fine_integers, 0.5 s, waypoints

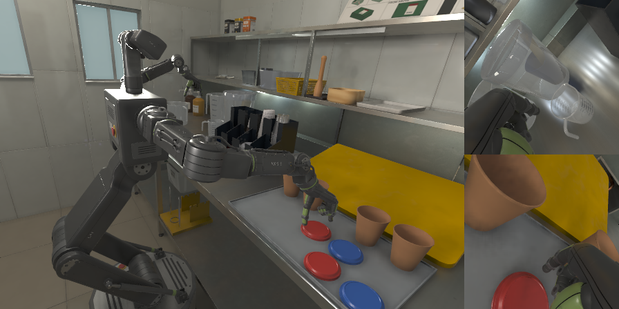R 418 -614 46, -5 -16 -99, 95 -30 0, 56, tips 15 -1 125, 15 95 126, 6 43 75, -9 40 66, -22 39 59. L 487 450 297, 3 17 -99, -100 9 -1, 69, tips 15 12 123, 15 -101 125, 6 -43 74, -9 -41 66, -21 -39 59. Base. Camera -211 -995 512, 54 76 -36, 83 -56 6
41829,-61406,4605,24497,17936,-2118,5575,1509,-143,12455,1498,9522,12555,613,4342,7466,-948,4034,6570,-2160,3873,5936,48693,44959,29744,-20255,22175,1631,6892,1517,1185,12305,1509,-10079,12523,601,-4336,7392,-942,-4055,6573,-2126,-3894,5924,0,0,0

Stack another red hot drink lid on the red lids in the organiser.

41862,-61198,4553,24434,18012,-2124,5554,1510,-150,12467,1503,9518,12558,638,4355,7410,-952,4019,6613,-2145,3873,5942,48696,45071,29700,-20256,22178,1629,6976,1510,1196,12353,1498,-10501,12353,603,-4365,7373,-948,-3981,6515,-2066,-3907,5870,-8,-84,-5
